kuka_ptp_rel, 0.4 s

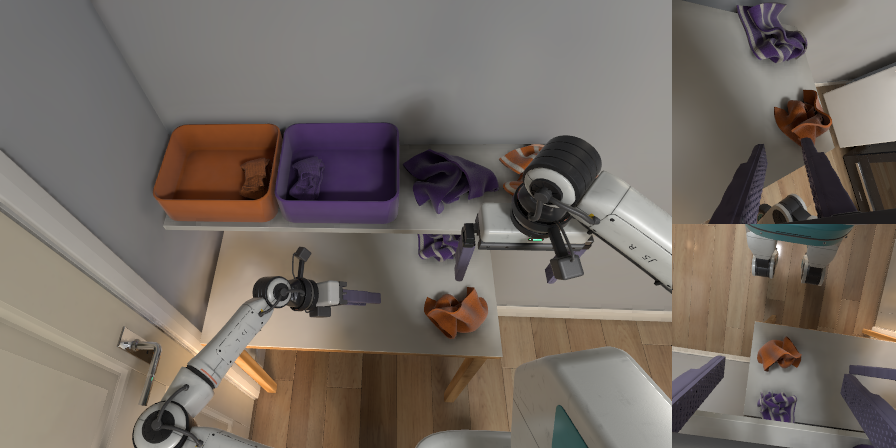R joints 155 -3 -121 61 -20 103 -128, 373 13 1255, 0 0 -100, 0 100 0, 128. L joints 95 80 -105 109 -50 50 6, 449 237 927, 23 -71 -67, -15 -70 70, 39. Torso joints 328. Base. Camera 61 202 1923, 51 11 -86, 6 -99 -8

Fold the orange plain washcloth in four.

L: PTP_REL {A1 -12.97, A2 -12.57, A3 1.47, A4 -12.06, A5 15.52, A6 -1.09, A7 -18.65}
